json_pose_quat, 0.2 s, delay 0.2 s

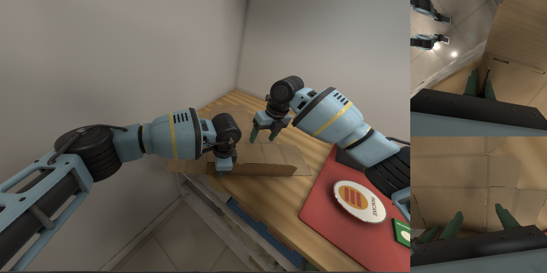R 590 -221 74, 1 8 -100, 19 -98 -8, 73. L 478 -54 15, 0 -1 -100, 100 2 0, 10. Base. Head 0 45. Camera 180 1 494, 71 0 -71, 0 -100 0
{"right": {"position": [0.590, -0.221, 0.074], "rotation": [0.040, -0.995, -0.096, -0.007], "gripper": 0.073}, "left": {"position": [0.478, -0.054, 0.015], "rotation": [0.003, 0.699, 0.715, -0.002], "gripper": 0.010}, "base": [0.000, 0.000, 0.000], "head": [0.001, 0.785]}

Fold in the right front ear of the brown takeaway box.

{"right": {"position": [0.520, -0.267, 0.101], "rotation": [0.141, -0.990, -0.001, -0.004], "gripper": 0.020}, "left": {"position": [0.478, -0.054, 0.003], "rotation": [0.000, 0.701, 0.713, -0.005], "gripper": 0.007}}
